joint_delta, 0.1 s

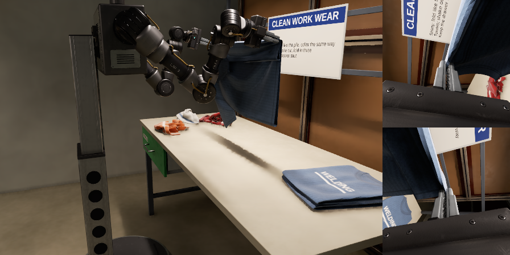R joints 44 -5 22 129 36 -102 32, 602 -387 1378, 96 1 -27, 27 0 96, 4. L joints 35 -4 4 135 -11 -95 -84, 597 252 1378, 96 1 -27, -27 -1 -96, 4. Torso joints 945. Base. Camera -141 -1445 1340, 33 91 -24, 94 -35 -1

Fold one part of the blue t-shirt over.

R505498510496508500482498 L498496508500514504478498
